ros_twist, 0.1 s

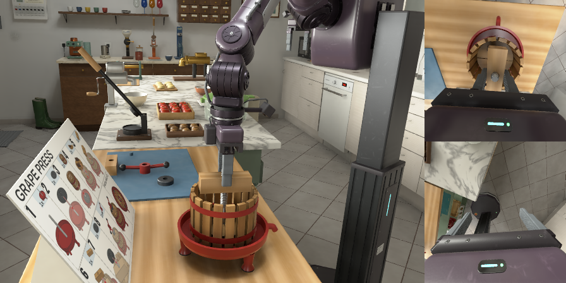R 421 -207 395, 0 0 -100, 0 -100 0, 110. L -95 700 183, 0 0 -100, -85 53 0, 36. Base. Camera -629 1206 500, 72 -63 -31, -65 -76 3

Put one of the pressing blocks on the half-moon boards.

right_twist: {linear: {x: 0.000, y: 0.000, z: 0.000}, angular: {x: 0.00, y: 0.00, z: 0.00}}
right_gripper: {position: 0.110}
left_twist: {linear: {x: -0.002, y: 0.003, z: -0.147}, angular: {x: 0.00, y: 0.00, z: 0.00}}
left_gripper: {position: 0.022}
cmd_vel: {linear: {x: 0.000, y: 0.000}, angular: {z: 0.00}}
